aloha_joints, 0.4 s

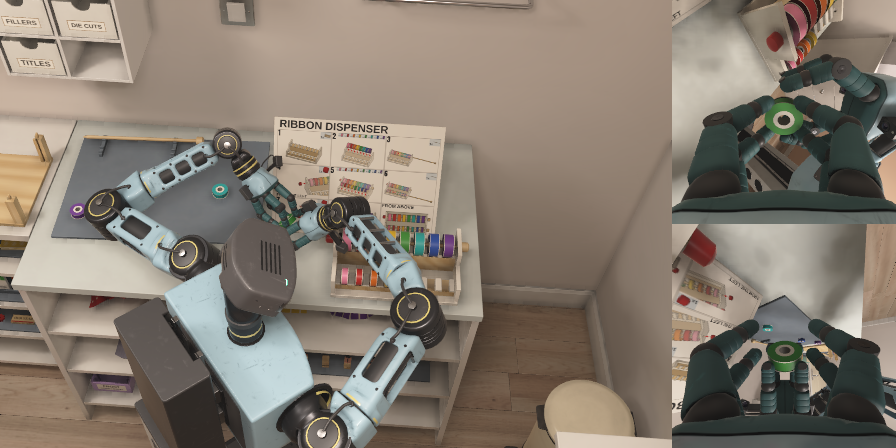R joints 106 -10 -98 76 -49 46 55, 341 280 160, -21 64 -74, -95 -32 0, 50, tips 19 -33 131, 19 33 131, -19 34 132, -19 -35 131. L joints 117 116 -101 127 -51 81 -56, 331 308 174, 23 -70 -67, 21 -64 74, 19, tips 19 17 130, 19 -18 130, -19 -18 130, -19 18 131. Torso joints 570. Base. Camera -261 -671 1544, 38 51 -77, 81 -58 2
[2.044, 2.019, -1.757, 2.220, -0.889, 1.420, -0.974, 0.17, 0.019, 0.017, 0.130, 0.019, -0.018, 0.130, -0.019, -0.018, 0.130, -0.019, 0.018, 0.131, 1.859, -0.177, -1.713, 1.321, -0.850, 0.809, 0.959, 0.45, 0.019, -0.033, 0.131, 0.019, 0.033, 0.131, -0.019, 0.034, 0.132, -0.019, -0.035, 0.131, 0.570, 0.000, 0.000, 0.000]

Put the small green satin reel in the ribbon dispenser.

[2.040, 2.013, -1.761, 2.230, -0.888, 1.400, -0.965, 0.03, 0.019, 0.005, 0.126, 0.019, 0.002, 0.122, -0.019, 0.001, 0.122, -0.019, -0.003, 0.121, 1.859, -0.176, -1.713, 1.322, -0.850, 0.809, 0.959, 0.45, 0.019, -0.034, 0.131, 0.019, 0.033, 0.131, -0.019, 0.034, 0.131, -0.019, -0.034, 0.131, 0.570, 0.000, 0.000, 0.000]
